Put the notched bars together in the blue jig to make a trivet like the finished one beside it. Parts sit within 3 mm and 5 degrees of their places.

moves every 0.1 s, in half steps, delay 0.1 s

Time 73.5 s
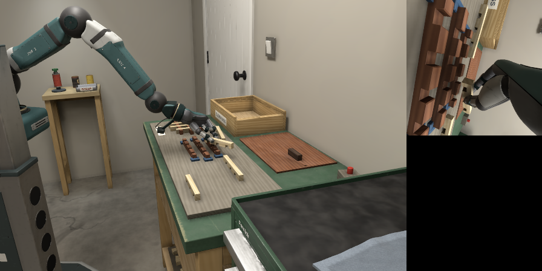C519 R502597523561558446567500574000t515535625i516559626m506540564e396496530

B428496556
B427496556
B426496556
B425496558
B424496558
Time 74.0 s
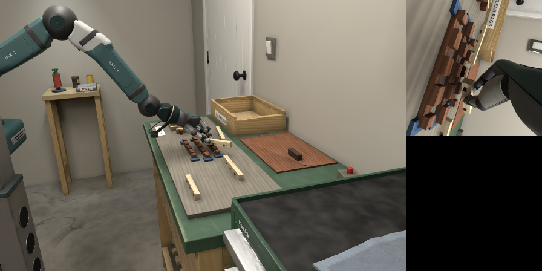C519 R498597522571558460549500587000t515535625i516559626m506540564e393496506

B425495558
B425495558
B426496556
R500500500 B426496555
B427496556
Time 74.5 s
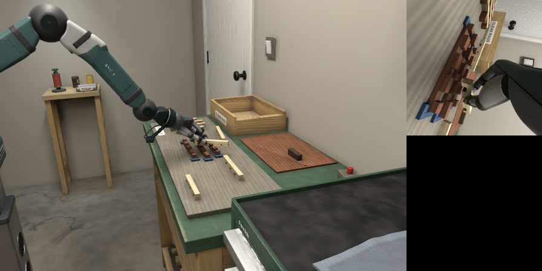C519 R494597519579558478527500596000t515535625i516559626m506540564e397496476

B428496555
B431496553
B432496552
B435496550
B438496547
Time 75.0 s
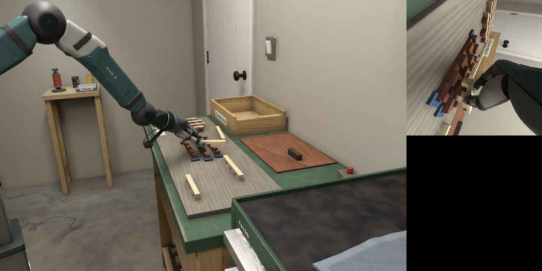C519 R492597517581558493508500600000t515535625i516559626m506540564e403496459

B440497544
B443497541
B447497539
B451498536
R499500501 B454498531
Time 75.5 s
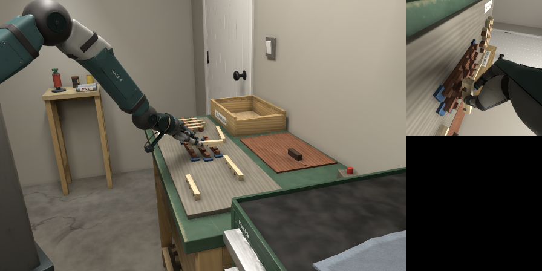C519 R489597515581558507491500600000t515535625i516559626m506540564e412496442

B458498529
B463498526
R500500500 B468499521
B472499517
R502500499 B476499513
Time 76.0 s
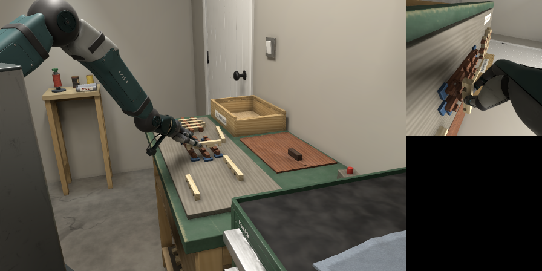C519 R488597513580558516480500598000t515535625i516559626m506540564e420496431

B481499510
R500500500 B486500507
B491500505
hold
hold
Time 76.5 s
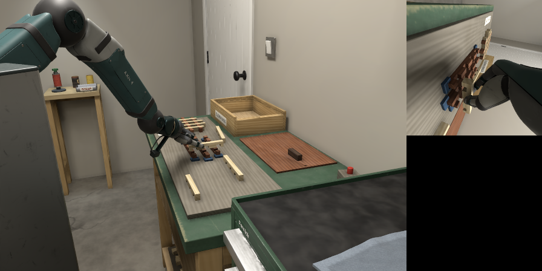C519 R490597511579558519477500597000t515535625i516559626m506540564e425496426

hold
hold
hold
hold
hold
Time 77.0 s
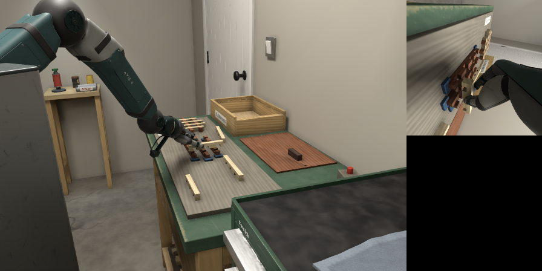C519 R490597511579558519477500597000t515535625i516559626m506540564e425496426

hold
hold
R498504504
R496508508500498497500
R496510511
R496510508500498497500
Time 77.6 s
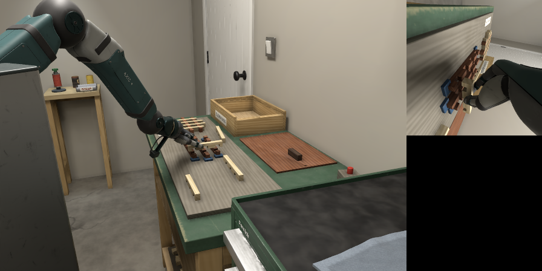C519 R489598512580557520476500597000t515535625i516559626m506540564e425497427

R497510505
R498512501
R500514500
R500516500
R500514500
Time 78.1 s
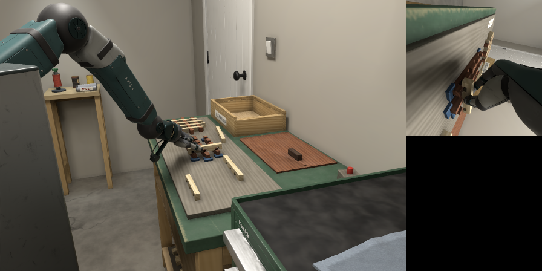C519 R489601513580556521475500597000t515535625i516559626m506540564e426500428

R500512500
R500512500
R498514501
R498510501
hold
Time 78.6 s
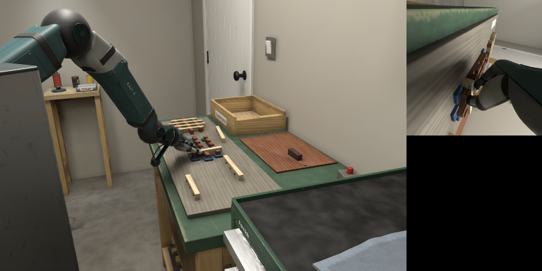C519 R489604514580556521475500597000t515535625i516559626m506540564e427502430

R499504498
hold
Rt502511497i502489497
Rt501504499i501496499
Rt500499500i500501500
Rt500497500i500503500
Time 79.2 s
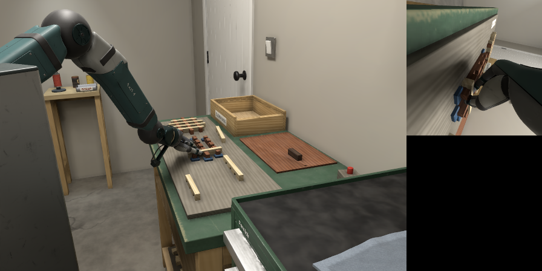C519 R489604514580556521475500597000t515535625i516559626m506540563e427502430

Rt500495500i499505500
Rt501494499i500506499m500501504
Rt501494499i500506499m500503507
Rm500502506
R499500498t501500500i500503500
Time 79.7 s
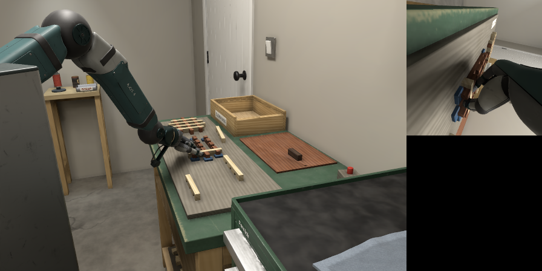C519 R489605514580556521475500597010t515528624i515565625m506541567e427502430

R499486498t500504500i501500500m500501505
R501470494t501513498i502490498m500501502
R509460470500504503500t502522493i503479494m500501499
R518460440499510506500t502525490i503476491m500500497
R525474416499516511500t499490503i498508503m500500502
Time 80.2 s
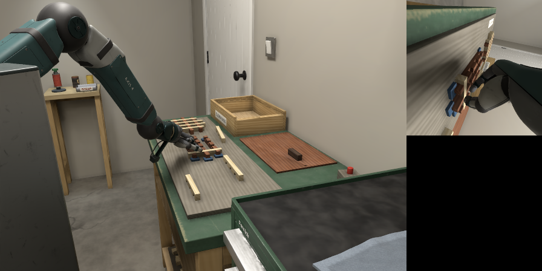C519 R489599511580557520476500597000t516539622i517557623m506543572e426497427

R530490402498520514500m500500502
R533500397498520514500m500500502
R533500397497522512500t500494501m500500502
R531500404499520511500
R529500414499518508500
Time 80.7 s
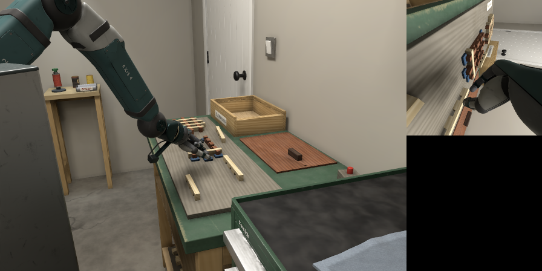C519 R496596486575566505493500600009t515530625i515564625m506543573e428487416

R522500437499514506500
R515500460498508504500
R508500478498504501500
hold
hold
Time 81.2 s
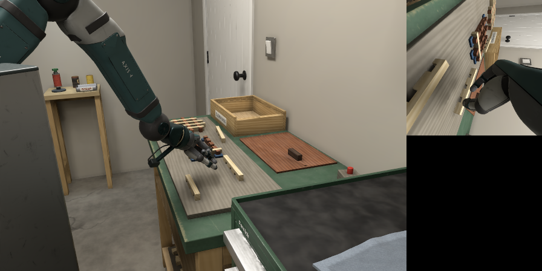C519 R501596471572569497504500600010t515529624i515564625m506543574e430483410

hold
B501500499
B505500495
B512500489
B519500482
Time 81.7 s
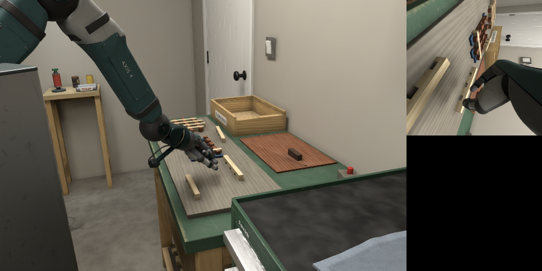C519 R501597470572569496505500600010t515529624i515564625m506543574e430483410

B525500477
R500500500 B530499472
B535499467
R500500500 B540499463
R500500500 B546498458
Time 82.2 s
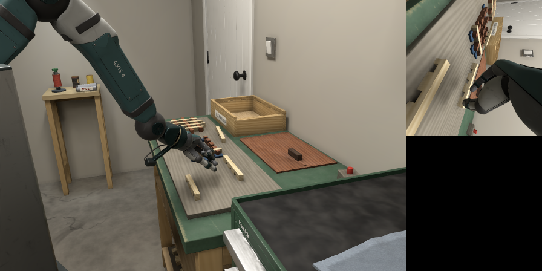C519 R500597469571569489515500599010t515529624i515565625m506543574e424483415

B551498451
B556497447
B559497444
B563497441
R500500500 B566496438
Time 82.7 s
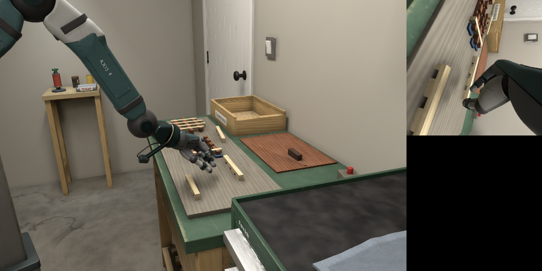C519 R498596466568569475534500594010t515529624i515565625m506543574e413483428

B568496434
B570495433
B572495432
B573495432
B574495432
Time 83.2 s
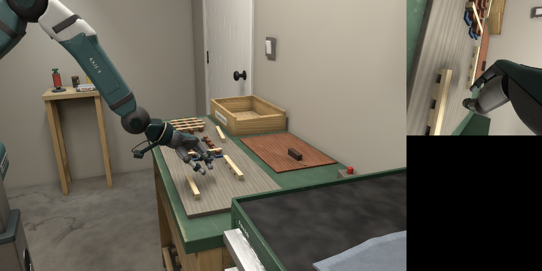C519 R494596463559569459557500582010t515529624i515565625m506543574e403483448

B574495431
B573495432
B571495433
B570495433
B568495436
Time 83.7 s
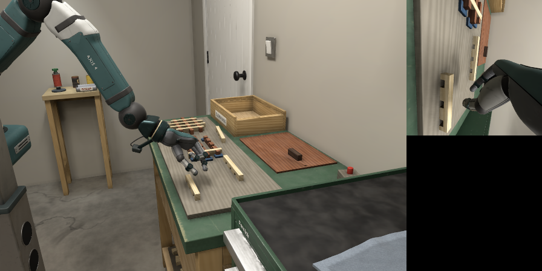C519 R490596461545569444578500563010t515529624i515565625m506543574e397483475

B566496439
B562496443
B559496445
B555497449
B550497455
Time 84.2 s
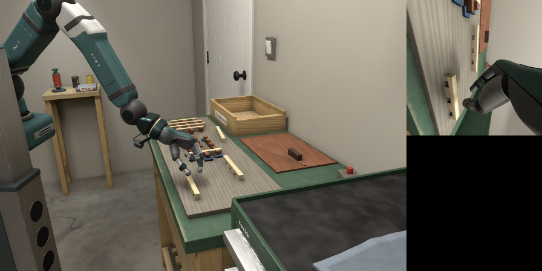C519 R486596461533569436589500545010t515529624i515565625m506543574e398483491

B546497459
B541498463
B536498470
R500500500 B530499476
B524499482
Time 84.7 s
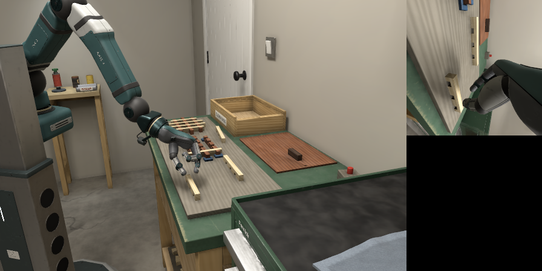C519 R484596461522569431595500531010t515529624i515565625m506543574e401483505

R501500502 B517499487
B511499491
B505499496
hold
hold
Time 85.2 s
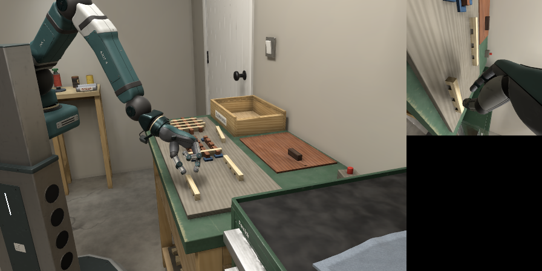C519 R484597463520569431596500528010t515529624i515565625m506543574e403483511

hold
hold
hold
hold
hold
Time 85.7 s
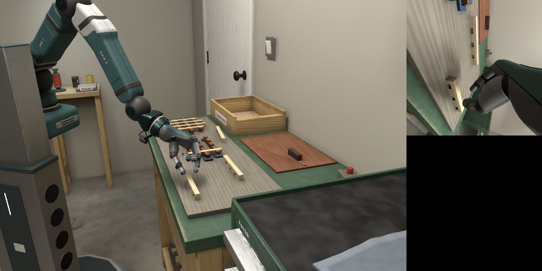C519 R483597462520569431596500528010t515529624i515565625m506543574e403483511

hold
R501508497t500498500i500502500 B500500500
R504516494502502499500
R504528494503502501500
R501536497503502501500
R500530500
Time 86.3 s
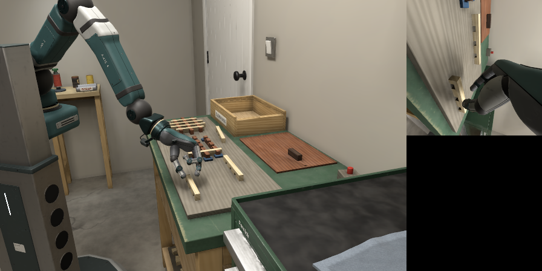C519 R484600461519570431596500527012t515527624i515566625m506543574e405486509

R500518500
R500510500
hold
hold
hold
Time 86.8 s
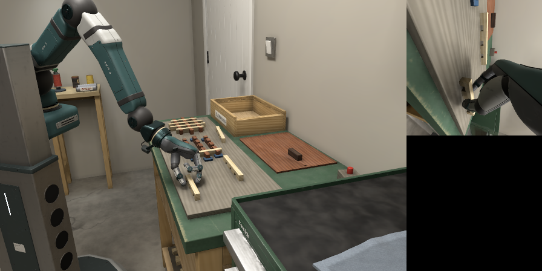C519 R484605461519571432596500526013t515527624i515566625m506543574e407489508

Rt500506500i500495500
hold
Ri500495500
Rt500504500i501494500
Rt500504500i501494500
Rt500501500i500498500
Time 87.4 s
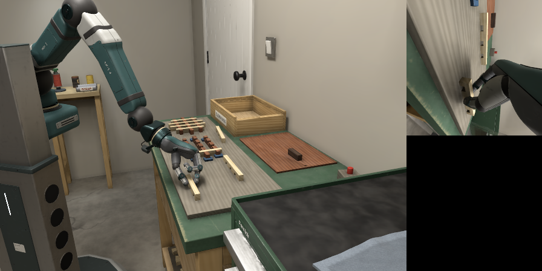C519 R484605461519571432596500526004t515533625i516560626m506543574e407489508

Rt500505498i500495498m500500499
Rt501510496i501490496m500500497
Rt501514495i502487495
Rt501513496m500500497
R500490500m500500497
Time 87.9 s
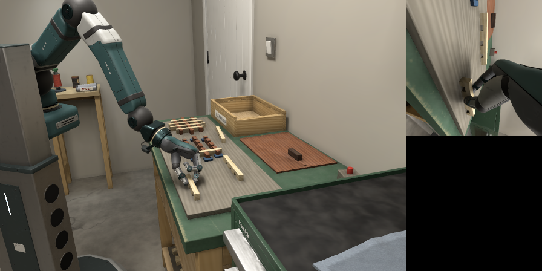C519 R484605461519571432596500526002t515534624i516558625m506543572e407489508

R500474500m500500497
R514462508500498500500m500500497
R539460520500494500500
R567468531499490498500m500500497
R584486537499488498500
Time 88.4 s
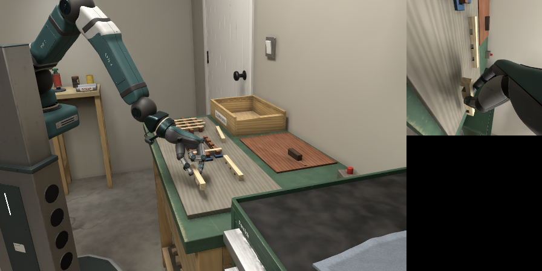C519 R490597464521571432596500529002t515534624i516558625m506544568e406486511

R591498543499486496500m500500497
R593500545497486497500
R589500544497486497500m500501497
R582500542499488496500
R566500535499492498500
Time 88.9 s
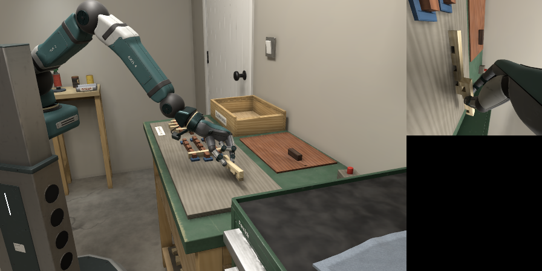C519 R514596474530569434591499541002t515534624i516558625m506544564e414493515

R546500526499494498500
R525500516
hold
hold
R501500502
R501500502500500500500
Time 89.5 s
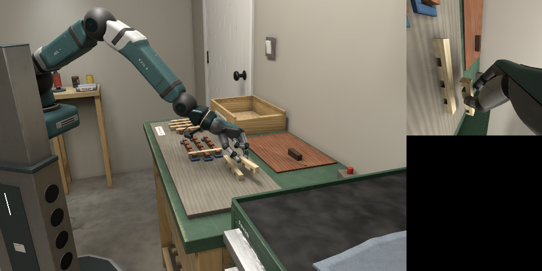C519 R522596479534568435590498544002t515534624i516558625m506545563e418498517

R500500500t502513496m499497500
hold
hold
Rt501513496m500498501
hold
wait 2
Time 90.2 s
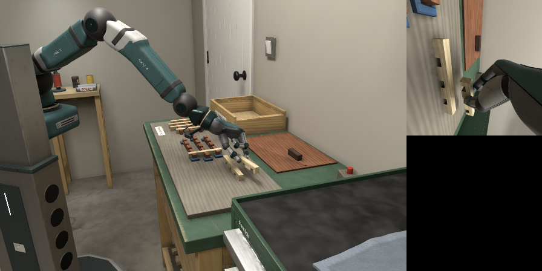C519 R523596479534568435590498544000t515534624i516558625m506541564e418498517

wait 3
B499500502
B494500507
B487500514
B480500521
R500498500 B474499528
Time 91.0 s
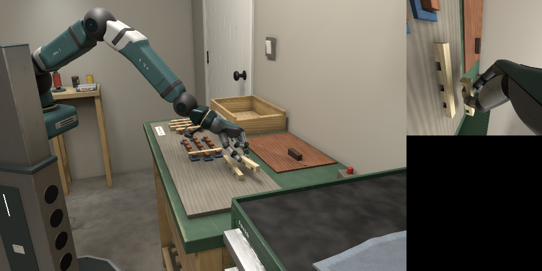C519 R523596481535568436589498546000t515534624i516558625m506541564e418498517

B468499535
B462499541
R499500498 B456498547
B451498555
B446497561
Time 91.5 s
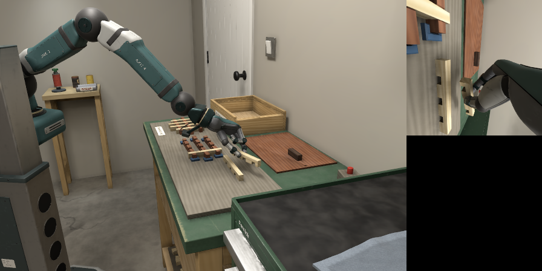C519 R523596491545568443580498560000t515534624i516558625m506541564e413498508

R500500500 B441497566
B438496571
R500500500500500500500 B435496574
B432495578
B429495580
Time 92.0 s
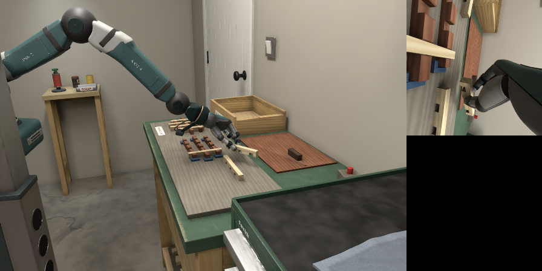C519 R520596505557568455564498577000t515534624i516558625m506541564e409498497

R500500500 B428494582
B427494583
B427494582
B428494580
B429494581
